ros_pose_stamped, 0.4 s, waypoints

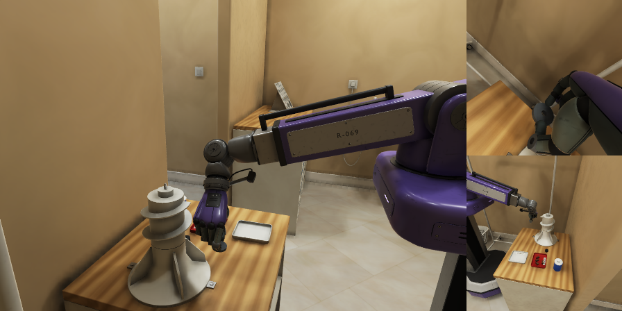R 502 153 158, -4 1 -100, -15 99 1, 9, tips 18 26 104, 18 69 105, 6 32 73, -8 29 66, -17 31 58. Camera 304 723 584, 27 -91 -30, -96 -29 2
pose: {position: {x: 0.5017, y: 0.1534, z: 0.1579}, orientation: {x: 0.078, y: -0.997, z: -0.006, w: 0.017}}
gripper: {position: 0.0094}
thumb: {thumb_x: 0.0176, thumb_y: 0.0261, thumb_z: 0.1043}
index: {index_x: 0.0176, index_y: 0.0686, index_z: 0.1054}
middle: {middle_x: 0.0065, middle_y: 0.0323, middle_z: 0.0728}
ring: {ring_x: -0.0080, ring_y: 0.0291, ring_z: 0.0659}
little: {little_x: -0.0171, little_y: 0.0313, little_z: 0.0585}

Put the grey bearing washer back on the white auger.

pose: {position: {x: 0.5648, y: 0.1599, z: 0.2532}, orientation: {x: -0.143, y: -0.989, z: -0.017, w: 0.020}}
gripper: {position: 0.0000}
thumb: {thumb_x: 0.0174, thumb_y: 0.0300, thumb_z: 0.1022}
index: {index_x: 0.0178, index_y: 0.0646, index_z: 0.1040}
middle: {middle_x: 0.0064, middle_y: 0.0323, middle_z: 0.0726}
ring: {ring_x: -0.0087, ring_y: 0.0296, ring_z: 0.0646}
little: {little_x: -0.0164, little_y: 0.0314, little_z: 0.0594}
